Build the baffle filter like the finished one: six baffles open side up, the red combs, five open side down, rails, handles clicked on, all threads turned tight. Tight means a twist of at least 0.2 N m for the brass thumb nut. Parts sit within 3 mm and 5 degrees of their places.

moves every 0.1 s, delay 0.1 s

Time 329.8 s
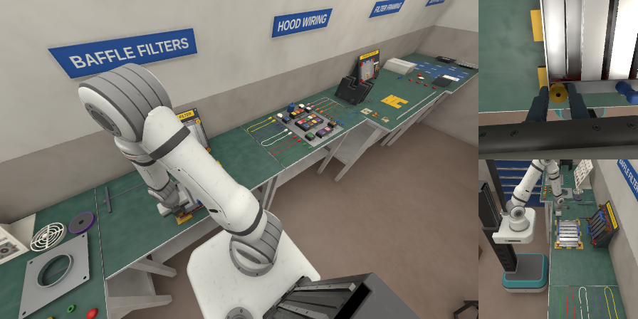C550 R432682320500600501586500551027e456535307

R500500500501558501500
R500500500501558501500
R500500500500557500500
R500500500500557501500
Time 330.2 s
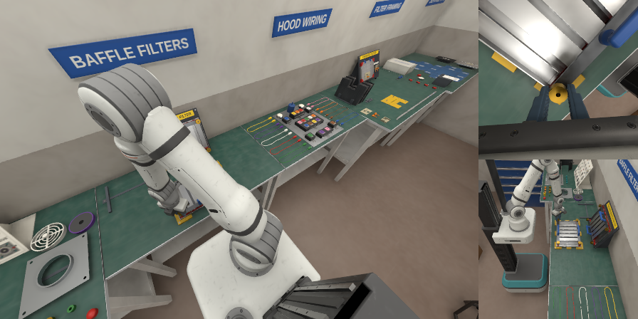C550 R432682320500600501595501470026e456535307

R500500500500558501500
R501500500500558501500
R501500500500557501500
R501500500501557500500
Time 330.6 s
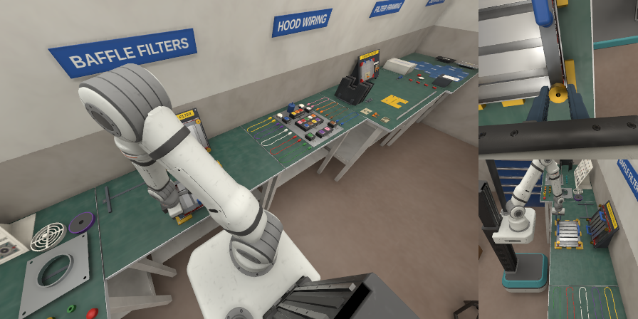C550 R432682320500600501541501409026e457535307

R501500500501558500500
R501500500501558500500
R501500499501557500500
R501500499501557500500
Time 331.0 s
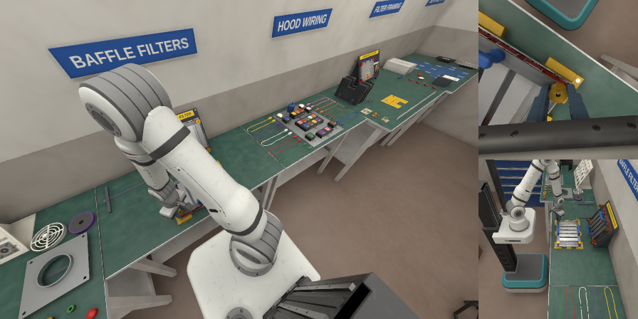C550 R432683320500600501460501409026e457535307

R501500499501557500500
R501500499500557500500
R500500499500557500500
R500500499501558500500
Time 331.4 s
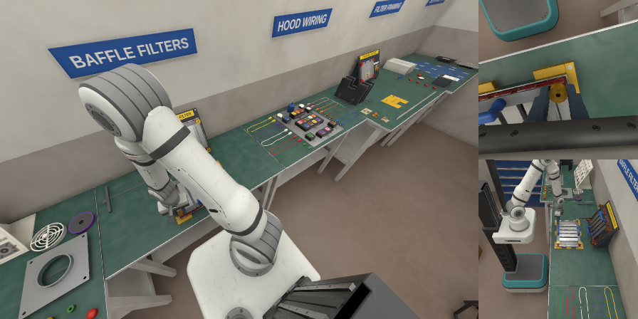C550 R432683320500600501405500468026e456535307

R500500499501558500500
R500500499500557501500
R500500499500557501500
R500499500500555501500
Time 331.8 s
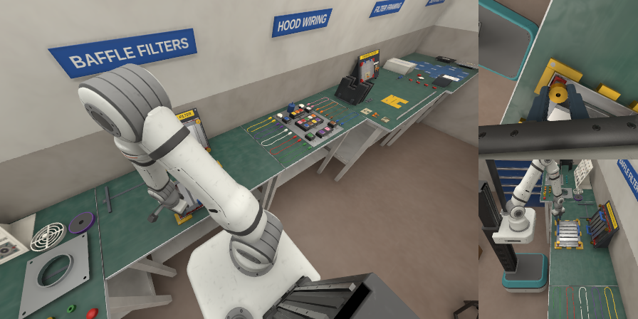C550 R432683320500600501413499549026e456535307

R500500500500478500500
hold
hold
hold
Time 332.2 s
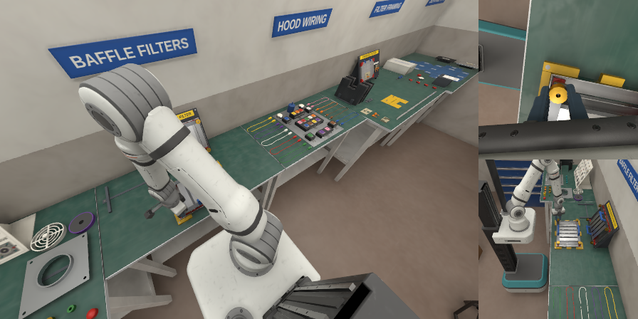C550 R432683320499600501417499556024e456535307

hold
R500500500500523500500
R500500500500544500500
R500500500500538500500
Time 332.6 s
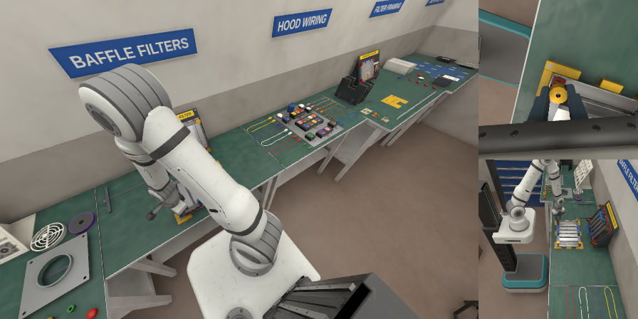C550 R432683320499600501415499553024e456535307

R501500500500519500500
R501500500500508500500
hold
hold
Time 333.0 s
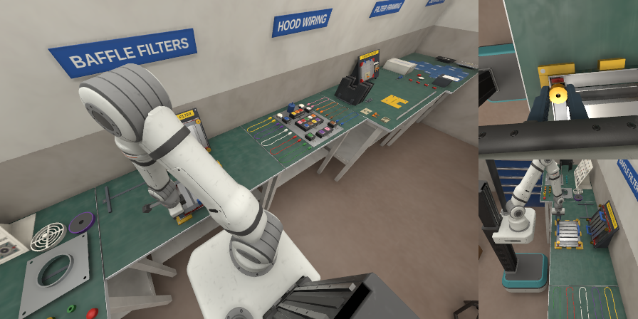C550 R432683320500600501446499584024e457535307

R500500500500501500512
hold
hold
hold
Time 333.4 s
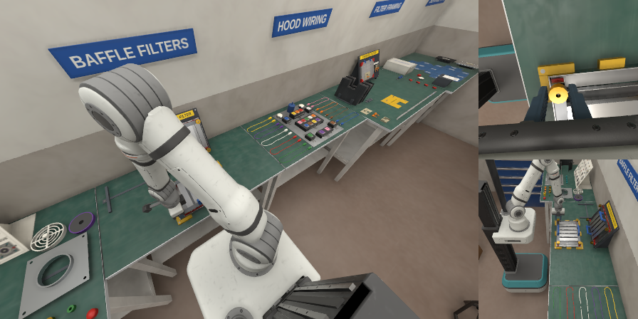C550 R432683320500600501446499584035e456535307

R500498500
R498493497500497500500
R496486494500493500500
R492474490500488500500
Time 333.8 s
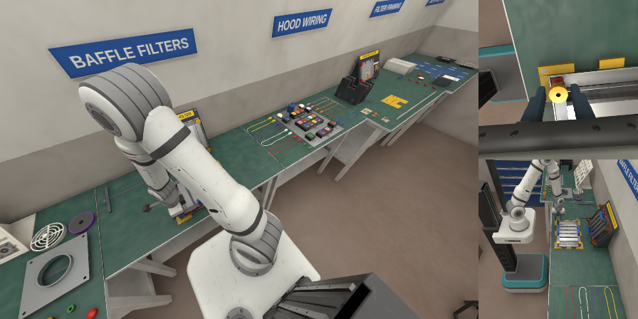C550 R432682320500600501445499584036e457535306

R490465486500484499500
R488460484500482499500
R488459484500481500524
R488459484499481500500
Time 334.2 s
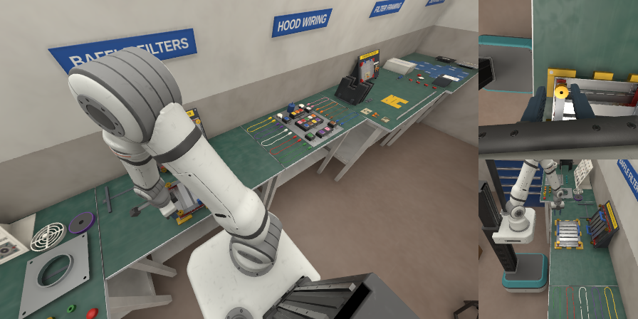C550 R427668315500600501429499570036e466527298

R488462485499482500500
R490470488500486500500
R494480492500491500500
R497490496499495499500
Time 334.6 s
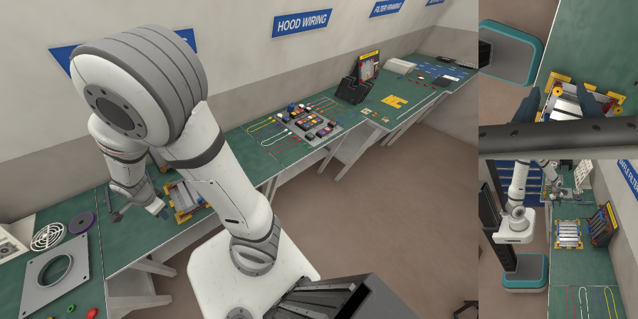C550 R423653309500600501414499550058e477521290

hold
R500501500500500500500
hold
hold
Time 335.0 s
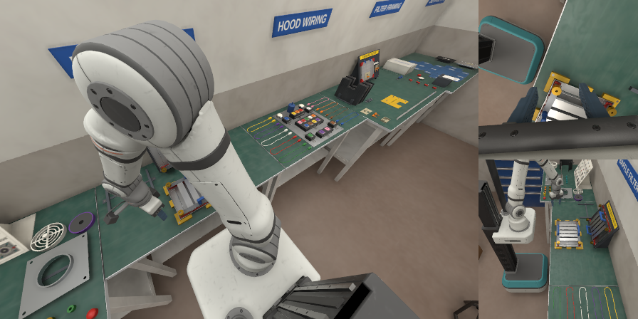C550 R422650307500600501412500547060e478520289

hold
hold
hold
hold
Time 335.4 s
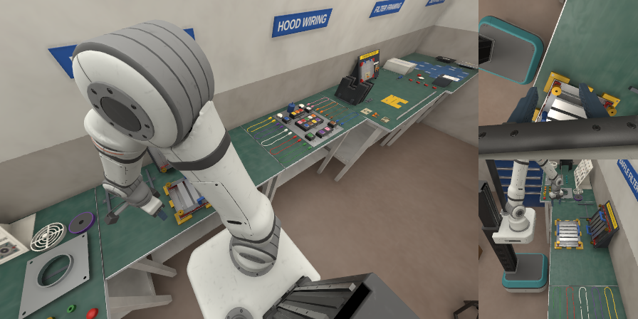C550 R422650307500600501412500547060e478520289

hold
hold
hold
hold
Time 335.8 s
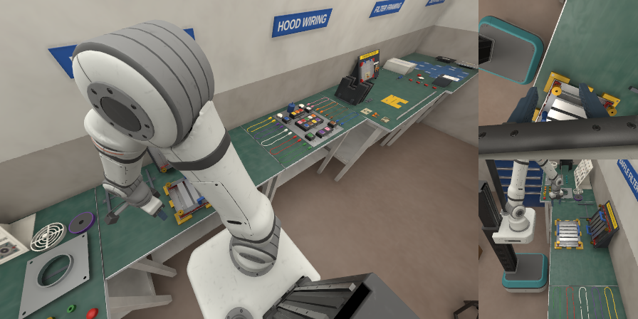C550 R422650307500600501412500547060e478520289

done
